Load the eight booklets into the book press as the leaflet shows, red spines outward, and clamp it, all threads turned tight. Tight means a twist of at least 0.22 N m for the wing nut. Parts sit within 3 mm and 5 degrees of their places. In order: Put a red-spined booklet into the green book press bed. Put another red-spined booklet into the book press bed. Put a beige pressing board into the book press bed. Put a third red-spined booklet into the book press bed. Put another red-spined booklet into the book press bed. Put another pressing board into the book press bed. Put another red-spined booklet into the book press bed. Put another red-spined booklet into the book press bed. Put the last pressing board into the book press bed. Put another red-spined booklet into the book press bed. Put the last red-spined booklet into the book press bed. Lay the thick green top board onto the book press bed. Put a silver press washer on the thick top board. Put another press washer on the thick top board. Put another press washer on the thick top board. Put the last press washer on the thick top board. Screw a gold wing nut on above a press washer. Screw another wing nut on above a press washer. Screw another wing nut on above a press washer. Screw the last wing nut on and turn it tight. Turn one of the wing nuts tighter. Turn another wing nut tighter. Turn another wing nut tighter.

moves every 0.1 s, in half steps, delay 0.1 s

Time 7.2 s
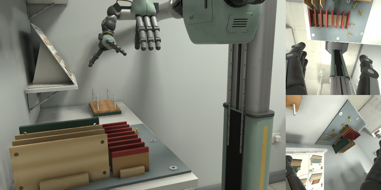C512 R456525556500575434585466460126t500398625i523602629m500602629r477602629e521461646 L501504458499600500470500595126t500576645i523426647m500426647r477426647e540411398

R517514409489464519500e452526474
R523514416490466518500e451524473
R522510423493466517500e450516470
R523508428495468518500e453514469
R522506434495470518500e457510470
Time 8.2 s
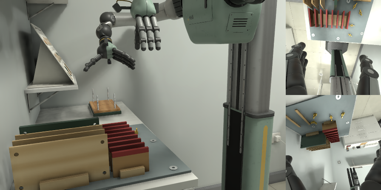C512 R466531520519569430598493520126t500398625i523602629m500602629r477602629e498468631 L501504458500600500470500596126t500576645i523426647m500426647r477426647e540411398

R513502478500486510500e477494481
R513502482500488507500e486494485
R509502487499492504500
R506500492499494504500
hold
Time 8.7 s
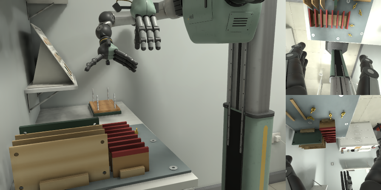C512 R469532515522570432595500530126t500398625i523602629m500602629r477602629e494467627 L501504458500600500470500596126t500576645i523426647m500426647r477426647e540411398

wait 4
R506496499
hold
R504498498
hold
hold
R503526500t500502502i500498502m500498502r500498502 L501510488t500498500i500502500m500502500r500502500
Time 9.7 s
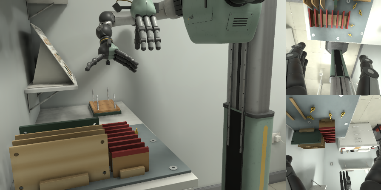C512 R469532515522570433595500531126t500398625i523602629m500602629r477602629e494467627 L501504458500600500470500596126t500576645i523426647m500426647r477426647e540411398

R503550500t500505505i500493504m500493504r500493504 L497526476t500494500i500506500m500506500r500506500
R502540497503502500500t500509508i500490506m500490506r500490506 L491548454t500491500i500509500m500509500r500509500
R500512497t500511509i500488507m500488507r500488507 L485566438t500490500i500510500m500510500r500510500
R501500498500500500500t500512509i500489507m500489507r500489507 L483580427t500490500i500510500m500510500r500510500
Rt500511508i500489507m500489507r500489507 L484584422500498500500t500492500i500510500m500510500r500510500
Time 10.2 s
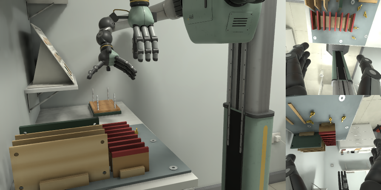C512 R469539515522571433595499530126t500404631i523593635m500593635r477593635e493469626 L498514450500600500471500596114t500567645i523435647m500435647r477435647e540418393

Rt500509507i500495504m500495504r500495504 L484584422t500493500i500511500m500511500r500511500e506552467
R504498501t500502502i500496503m500496503r500496503 L484584422t500494500i500511500m500511500r500511500e508548471
Rt500503502 L482582424t500494500i500511500m500511500r500511500
L481584426t500493500i500511500m500511500r500511500e509566467
Rt500507504i500496502m500496502r500496502 L481586426t500492499i500511500m500511500r500511500e505572472
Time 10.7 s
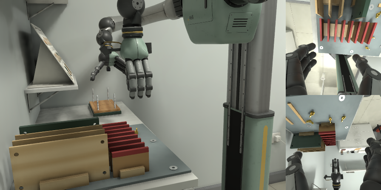C512 R469539515522571433595500531126t500414639i523583641m500583641r477583641e493470626 L493537428501600500470500595089t500557646i523451647m500451647r477451647e542432384

Rt500501501i500499500m500499500r500499500 L482584431500498503500t500491499i500512500m500512500r500512500e505570479
Rt500502501i500498501m500498501r500498501 L488584448t500490500i500512500m500512500r500512500e499568487
Rt500499500i500501500m500501500r500501500 L496578471t500490500i500512500m500512500r500512500e493558495
Re493492495 L500562490t500490500i500512500m500512500r500512500
L502540501500500500500t500490500i500512500m500512500r500512500
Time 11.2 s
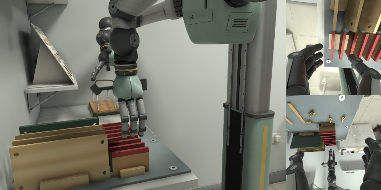C512 R469539514522571433595500531126t500417641i523581642m500581642r477581642e493470626 L489561412500600500469500595061t500546645i523468647m500468647r477468647e543450379

L500518503t500490500i500512500m500512500r500512500
L503506500t500489500i500506500m500506500r500506500
Lt500488500i500506500m500506500r500506500
Lt500487500
Lt500487500
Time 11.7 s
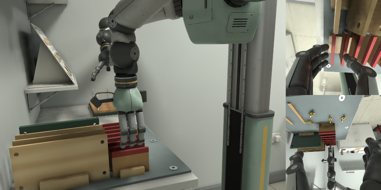C512 R469539515522571433595500531126t500417641i523582642m500582642r477582642e493469626 L489567412500600500469500595033t500532645i523481647m500481647r477481647e541453380

Lt500497499i500503499m500503499r500503499
L502496501t500490497i500506498m500506498r500506498
Lt500497500i500500499m500500499r500500499
R503498500 Lt500498500i500500499m500500499r500500499
L504498501t500493498i500502499m500502499r500502499
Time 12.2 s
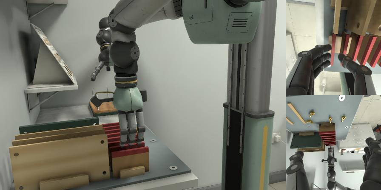C512 R469539515522571433595500531126t500417641i523582642m500582642r477582642e493469626 L489566412500600500469500595015t500519644i523487646m500487646r477487646e541453379

Lt500499501i500498501m500498501r500498501
Lt500497499i500500501m500500501r500500501
L503504500t500501501i500497501m500497501r500497501
L504514498e497516500
L504524498t500501501e500528497
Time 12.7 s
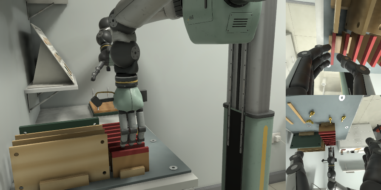C512 R469539515522571433595500531126t500417641i523582642m500582642r477582642e493469626 L489567412500600500469500595014t500517644i523485646m500485646r477485646e541453379

L504530498499500502500e498532499
L504528498e496526502
L503522500
L502510501
hold
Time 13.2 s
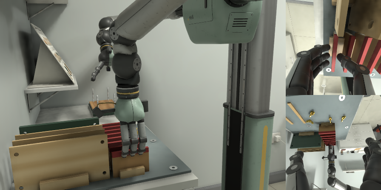C512 R469539514522571433595500531126t500417641i523582642m500582642r477582642e493469626 L490574412500600500469500595016t500518645i523484646m500484646r477484646e541460379

hold
L503500500t500498500i500501500m500501500r500501500
Lt500495500i500504500m500504500r500504500
L503502500t500495500
Lt500495500i500505500m500505500r500505500
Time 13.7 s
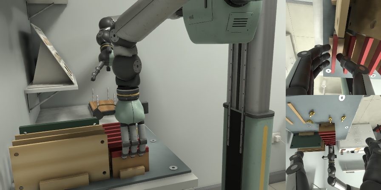C512 R469539515522571433595500531126t500417641i523582642m500582642r477582642e493469626 L490575412500600500469500595012t500516645i523485646m500485646r477485646e541460379

Lt500495500i500505500m500505500r500505500
Lt500499500i500505500m500505500r500505500
L503496500t500499500i500501500m500501500r500501500
L503494500t500489495i500504498m500504498r500504498
L502486501t500479490i500508496m500508496r500508496
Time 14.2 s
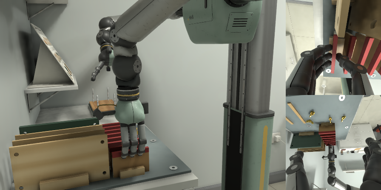C512 R469539515522571433595500531126t500417641i523582642m500582642r477582642e493469626 L490575412500600500469500595007t500514646i523489647m500489647r477489647e541460379

L502472501t500473485i500513494m500513494r500512494
L504450501t500475486r500513494
L509432501i500514494m500514494
L517416507
L526408516503500500500
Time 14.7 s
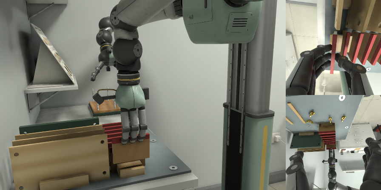C512 R469539515522571433595500531126t500417641i523582642m500582642r477582642e493469626 L491562412500600500469500595003t500510644i523490646m500490646r477490646e544455377

L521424539509500501500
L507444566515500503500
L490468591523500506500e486492510
L477484606527500507500
L474490614529500508500
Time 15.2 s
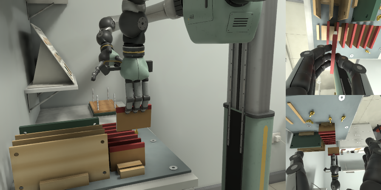C512 R469539515522571433595500531126t500417641i523582642m500582642r477582642e493468626 L492547429495599513469486594003t500510644i523490646m500490646r477490646e548448376

L477492613530500509500
L477492613530500509500
L477490609530500509500
L476490610529500511500e471528517
L475492612529500511500e467528523
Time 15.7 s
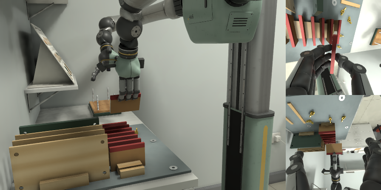C512 R469539515522571433595500531126t500417641i523582642m500582642r477582642e493468626 L484545460488591539472459587003t500510644i523490646m500490646r477490646e541454379

L475492612530500509500
L475492609530500509500
L477492606530498509500
L480492598528498510500
L487494571521500508500
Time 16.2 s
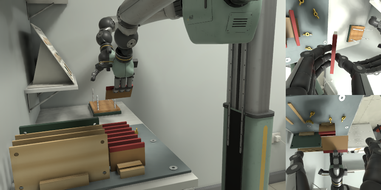C512 R469539515522571433595500531126t500417641i523582642m500582642r477582642e493469626 L476543491481577561476436573003t500510644i523490646m500490646r477490646e532464386

L491496545514500505500
L496498519
hold
hold
hold
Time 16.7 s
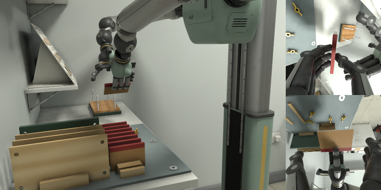C512 R469539515522571433595500531126t500417641i523582642m500582642r477582642e493469626 L474542500479571567478430567003t500510644i523490646m500490646r477490646e528470390

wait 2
L504498498
hold
L502500497
hold
L504498498
Rt500504502i500497502m500497502r500497502
R506506495502500501500t500507504i500494504m500494504r500494504
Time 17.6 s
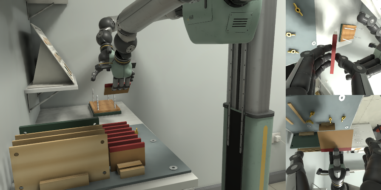C512 R469539515522571433595500531126t500417641i523582642m500582642r477582642e493469626 L474542499479571567478429567003t500510644i523490646m500490646r477490646e529470390

R511516488504500501500t500510504i500491504m500491504r500491504
R518528478507500500500t500512503i500489503m500489503r500489503
R520536472509502501500i500488501m500488501r500488501
R516530477506502502500t500504500i500489500m500489500r500489500
R511520484504500501500i500490500m500490500r500490500
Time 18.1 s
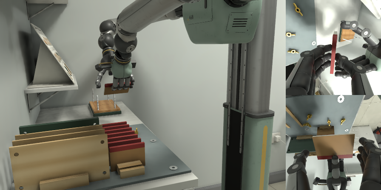C512 R472546510521574437595499530120t500430645i523567647m500567647r477567647e490471622 L474542499479571567478430567003t500510644i523490646m500490646r477490646e529470390

R507508493t500501500i500490500m500490500r500490500
Rt500505500i500495500m500495500r500495500
Rt500508500i500495500m500495500r500495500
R501498498t500510500i500500501m500501500r500501500
Rt500508500i500499500m500499500r500499500
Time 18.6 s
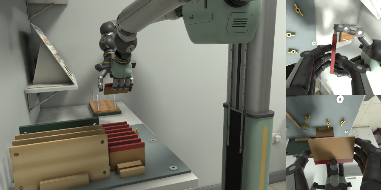C512 R473548509521575438595498530105t500435645i523557647m500557647r477558647e488472620 L474542499478571567478430567003t500510644i523490646m500490646r477490646e529470390

Rt500506502i500495501m500495501r500495501
Rt500515503i500487501m500487501r500487501
R503498500t500526502i500482501m500482501r500482501
Rt500527502
Rt500530500i500482500m500482500r500482500
Rt500528500i500483500m500483500 Lt500482491i500511495m500511495r500510496
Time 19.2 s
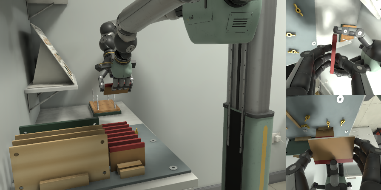C512 R473548509521575438595498530099t500439646i523555647m500555647r477556647e488472620 L474542499478571567478430567003t500510644i523490646m500490646r477490646e529470390

Rt500527500i500484500r500483500 Lt500494498i500504499m500504499r500504499
Rt500525500i500485500m500485500r500485500 Lt500501500i500499500m500499500r500499500
Rt500523501i500487500m500487500r500487500 L506496499
Rt500520501i500489500m500488500r500488500 L505494496i500499500m500499500r500499500
Rt500518502i500490501m500490501r500489501 L507488490t500500499i500499500m500499500r500499500
Rt500516502i500491501m500491501r500491501 L508480479t500502499i500497499m500497499r500497499e512484486
Rt500514502i500493501m500493501r500492501 L512470459497500500500t500504499i500496499m500496499r500495499e522468476
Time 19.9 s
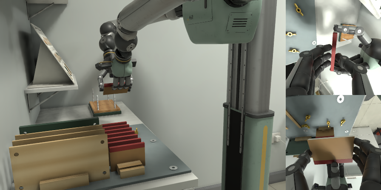C512 R473548509521575437595498530100t500437645i523555647m500555646r477555646e488472620 L475541498479571567478429567008t500513645i523487647m500487647r477487647e530469389

R501498506502500501500t500512502r500493501 L515468440493500500500t500505500i500497500m500497500r500497500
R488500541511500505500 L519484418483500496500
R474502579521500508500 L519504401474500492500
R468506602526500508500i500494500 L517518392466500489500
R466506608528500510500t500514501 L515524388464500489500
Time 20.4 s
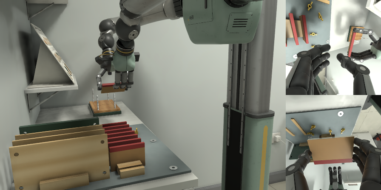C512 R469549521518582446595499530101t500437645i523555647m500555647r477555647e490470623 L479538477482581556475441577016t500517645i523484647m500484647r477484646e538460381

R464506607529500508500 L515524388464500489500e509460494
R462506610529500508500 L516524384464500489500
R464506607528500510500 L516524384464500489500
R464506607529500511500 L517526385464500489500
R463506608530500509500t500512502m500494500e502486504 L516526387464500489500
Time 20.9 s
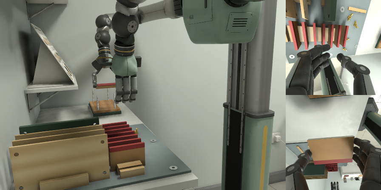C512 R458551551510594468595500530101t500437645i523555646m500555647r477555647e496465629 L483545445491596527470472591016t500518645i523484647m500484647r477484646e542451379

R464508607530500509500e505484503 L516530394466500489500
R465508605528500510500 L512540413471502489500
R466512601528500510500 L510554434477502494500
R470522584524500507500 L506566460485500497500
R478534563518500505500t500511502r500494501 L505572482e475528514
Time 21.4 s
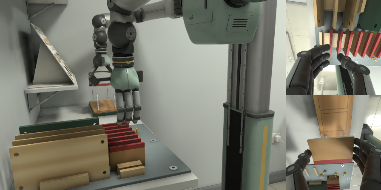C512 R447554579502600492595500530101t500437645i523555646m500555646r477555647e498462632 L487556421499600502469498595016t500518645i523484647m500484647r477484646e540450380

R487548540512500504500 L503556495e483526510
R495558521508500503500i500495501m500495501 L503536500499500502500e491522506
R501564508t500512502r500495500e488524486 L503518500e493510507
R502560501 Le496502502
R501546498t500514502i500493500m500493500r500493500 L503500500
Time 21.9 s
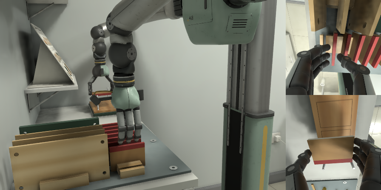C512 R444569588501600500595499531101t500437645i523555647m500555647r477555647e496466630 L487567420500600500469500595016t500518645i523484647m500484647r477484646e537456382

R504528498t500515502 L506502499
R502510497m500492501
Rt500514502m500493501
Rt500513502
Rt500512502i500494501
Rm500494501r500494501 L503500500
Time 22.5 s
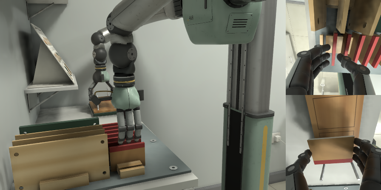C512 R444575587500600500595500531101t500437645i523555646m500555647r477555647e495468628 L487567420500600500469500595016t500518645i523484647m500484647r477484646e537457382

R504502501 L503508500
R506508502499502502500 L503518500
R511518505t500514502m500493500r500493500 L501526498
R517526507t500515502i500492500r500492500 L500526500
R517530507498502499500t500516502m500492500 L503522500
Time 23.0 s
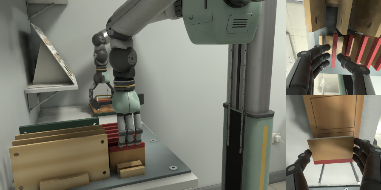C512 R445578588500600500595500530101t500437645i523555647m500555647r477555647e496469629 L487571420500600500469500595016t500518645i523484647m500484647r477484646e536459383

R514528505t500515502 L503514500
R508520503499500502500t500514502i500493501m500493501r500493501
R504512501 L503500500
Rt500512502i500494501m500494501r500494501
hold
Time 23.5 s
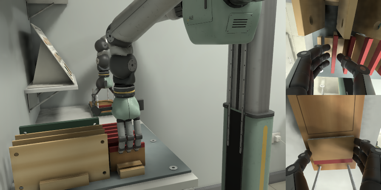C512 R448585589500600499596500529101t500437645i523555646m500555647r477555647e497472629 L487574420500600500469500595016t500518645i523484647m500484647r477484646e536461383

Rt500513502
Rt500514502
Rt500510501i500495500m500495500r500495500 Lt500499500i500502500m500502500r500501500
Rt500503501i500498500m500498500r500498500 L503500500t500496500i500505500m500505500r500505500
R503496500t500499500i500501500m500501500r500501500
L503502500t500496500i500505500m500505500r500505500
R503492500t500499500i500501500m500501500r500501500 Lt500496500i500505500m500505500r500505500
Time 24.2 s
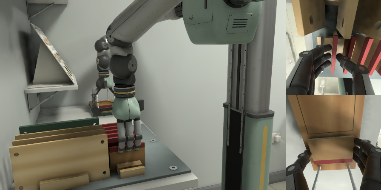C512 R448585589500600499596500529103t500435645i523556646m500556647r477556647e497472629 L487575420500600500469500595009t500515645i523488647m500488647r477488647e536461383

R503480500i500501500m500501500r500501500 Lt500496500i500505500m500505500r500505500
R503464500t500497500i500503500m500503500r500503500 L503498500t500501500i500501500m500501500r500502500
R504436498t500495500i500508500m500508500r500507500 L503496500t500491496i500504498m500505498r500504498
R504412498500502500500t500493500i500511500m500511500r500510500e511468512 L504494498t500481490i500509495m500509495r500509495
R504406491498512499500t500494500m500509500r500509500e506464509 L504486498t500474486i500513494m500513494r500512494
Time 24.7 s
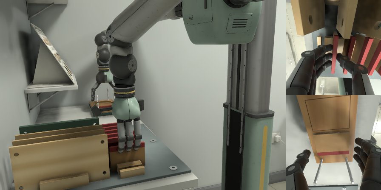C512 R448574589499600499596501529112t500432645i523561647m500561647r477561647e499469631 L487575420500600500469500595005t500514645i523491647m500491647r477491647e536461383

R509414480495524497500t500494500i500510500m500510500r500511500e505472506 L503478500
R515436464490542493500t500491498i500512498m500511498r500512498 L503458500
R517452448487560491500t500490496i500513496m500512496r500513496 L503436500i500513494m500513494r500512494
R519468438485574487500t500490495i500509496m500509496r500508496 L515422503
R523478433484582481500t500494497r500505497 L525414510
